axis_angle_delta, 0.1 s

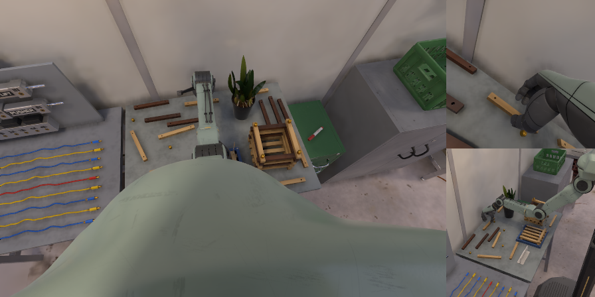R 793 -25 59, 0 0 -100, 100 1 0, 36, tips 20 29 148, 31 84 150, 8 84 150, -14 48 80. Base. Camera 91 -12 878, 43 -8 -90, -19 -98 0

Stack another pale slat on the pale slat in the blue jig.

position: 0.2 0.2 -0.9; rotation: 0.00 0.00 -1.00 1.5; gripper: 3.6; thumb: 0.0 0.0 0.0; index: 0.0 0.0 0.0; middle: 0.0 0.0 0.0; ring: 0.1 0.0 0.0
